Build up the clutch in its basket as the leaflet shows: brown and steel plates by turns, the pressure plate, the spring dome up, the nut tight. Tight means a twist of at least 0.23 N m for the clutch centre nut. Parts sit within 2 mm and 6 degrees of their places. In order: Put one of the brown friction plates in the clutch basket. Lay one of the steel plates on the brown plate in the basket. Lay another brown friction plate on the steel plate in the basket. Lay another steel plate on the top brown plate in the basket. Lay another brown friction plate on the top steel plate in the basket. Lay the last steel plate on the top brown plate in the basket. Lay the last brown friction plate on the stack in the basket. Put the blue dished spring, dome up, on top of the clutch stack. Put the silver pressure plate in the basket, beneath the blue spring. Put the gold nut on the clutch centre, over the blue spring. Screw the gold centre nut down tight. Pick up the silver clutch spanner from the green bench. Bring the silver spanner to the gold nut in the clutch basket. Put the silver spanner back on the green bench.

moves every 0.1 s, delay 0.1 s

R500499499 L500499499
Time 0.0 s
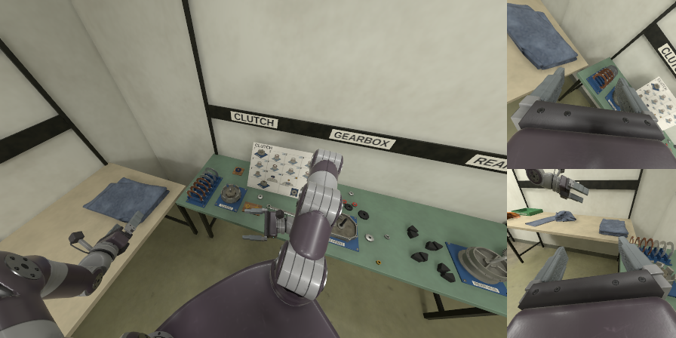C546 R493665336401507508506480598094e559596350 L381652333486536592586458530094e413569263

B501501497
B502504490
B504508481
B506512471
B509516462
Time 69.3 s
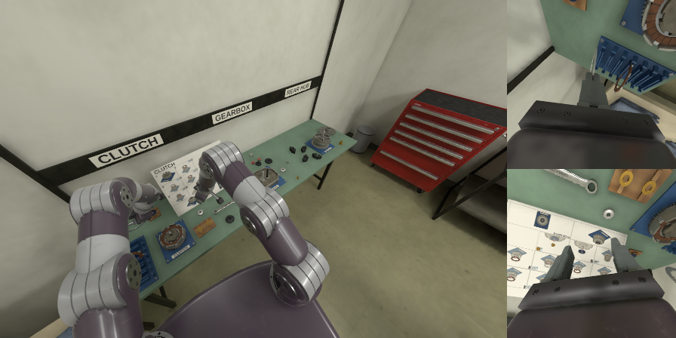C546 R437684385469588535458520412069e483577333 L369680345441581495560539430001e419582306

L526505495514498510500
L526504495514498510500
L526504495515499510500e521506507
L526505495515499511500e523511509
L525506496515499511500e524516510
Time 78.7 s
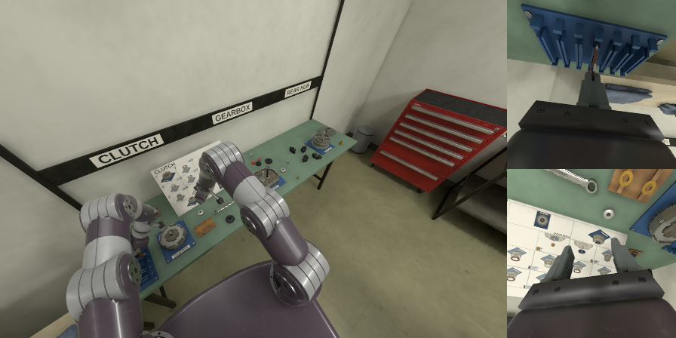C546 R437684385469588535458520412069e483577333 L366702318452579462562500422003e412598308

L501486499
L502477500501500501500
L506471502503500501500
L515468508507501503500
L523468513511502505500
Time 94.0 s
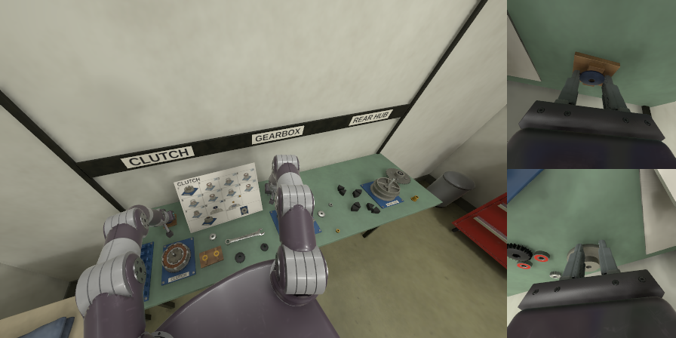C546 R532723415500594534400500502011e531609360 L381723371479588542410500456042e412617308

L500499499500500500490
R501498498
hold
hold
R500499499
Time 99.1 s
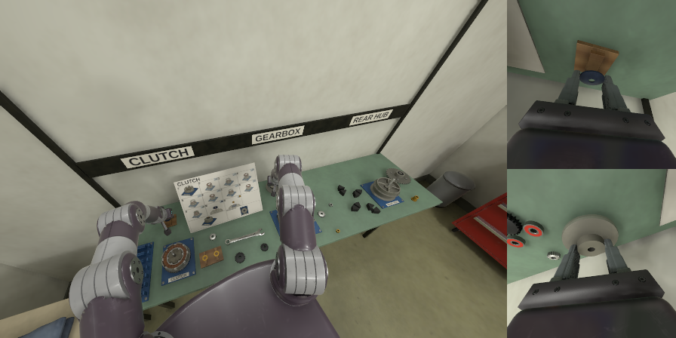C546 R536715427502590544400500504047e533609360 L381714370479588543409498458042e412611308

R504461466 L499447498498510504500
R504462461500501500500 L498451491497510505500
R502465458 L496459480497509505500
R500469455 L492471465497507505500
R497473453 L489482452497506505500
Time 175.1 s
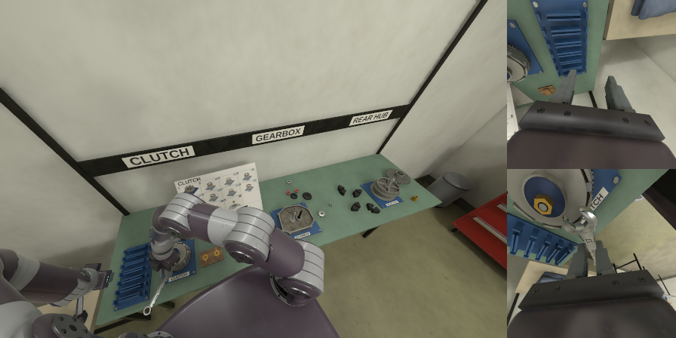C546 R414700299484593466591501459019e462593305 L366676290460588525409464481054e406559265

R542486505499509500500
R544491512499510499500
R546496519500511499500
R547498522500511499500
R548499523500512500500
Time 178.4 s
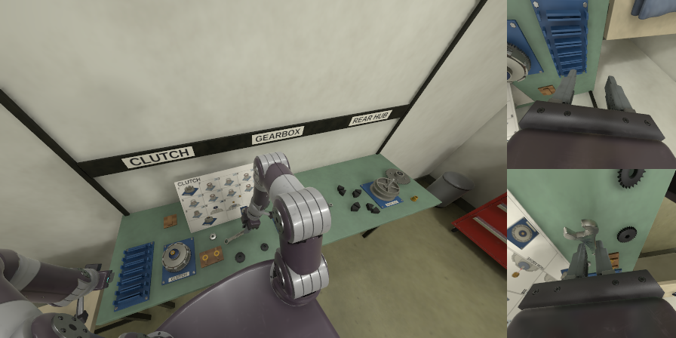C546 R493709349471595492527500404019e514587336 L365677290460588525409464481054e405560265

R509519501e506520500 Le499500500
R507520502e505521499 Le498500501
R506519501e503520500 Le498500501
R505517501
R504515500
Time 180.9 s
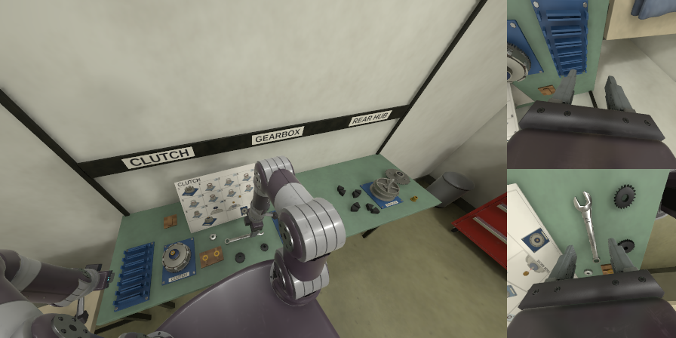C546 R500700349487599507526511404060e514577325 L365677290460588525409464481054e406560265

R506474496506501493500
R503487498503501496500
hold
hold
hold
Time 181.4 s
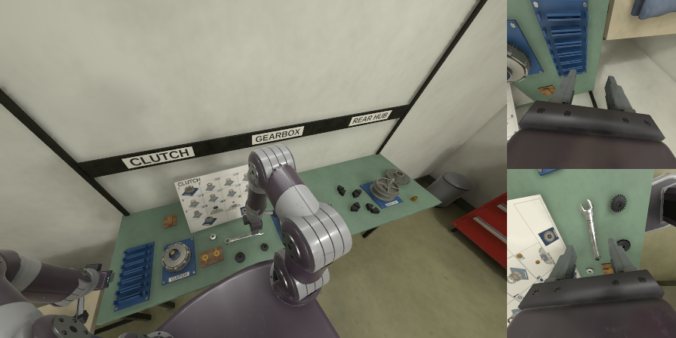C546 R501693347494599513526514404060e512569322 L365677290460588525409464481054e406560265

hold
hold
hold
hold
hold
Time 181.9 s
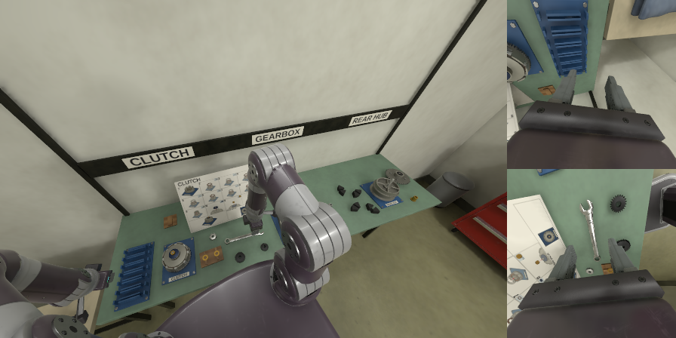C546 R501693347494599513526514404060e512569322 L365677290460588525409464481054e406560265

hold
hold
hold
hold
hold
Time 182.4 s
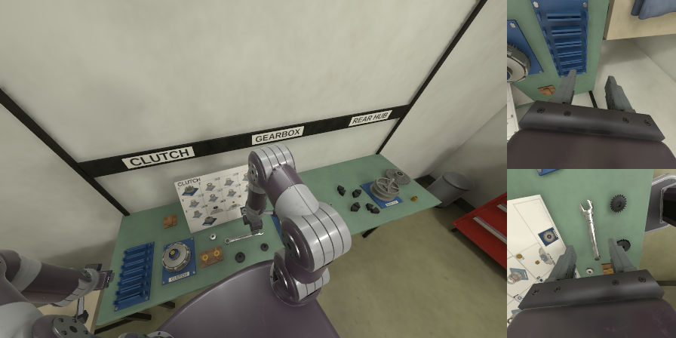C546 R501693347494599513526514404060e512569322 L365677290460588525409464481054e406560265

done
